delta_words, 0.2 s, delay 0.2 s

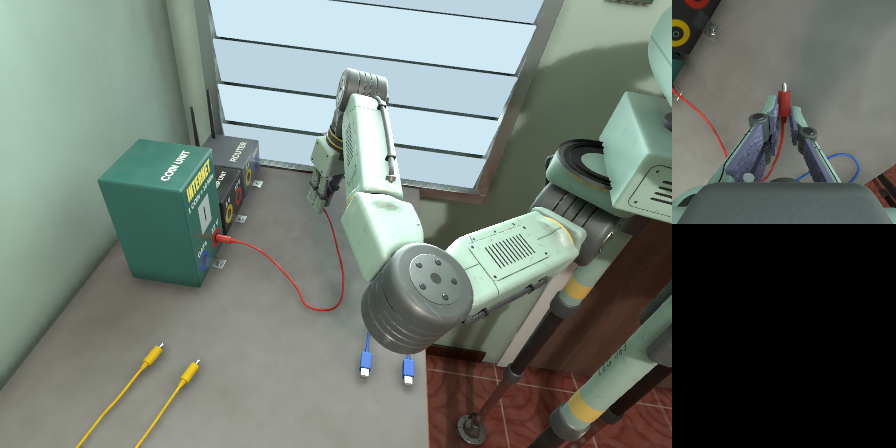R 12 508 660, -21 97 12, 82 11 57, 12. Base. Camera 597, 5 65 75, 100 -8 0

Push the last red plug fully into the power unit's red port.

R left 68 down 16 away 32 tipaway 3 ccw 34 tipright 4 close 12 B500500500
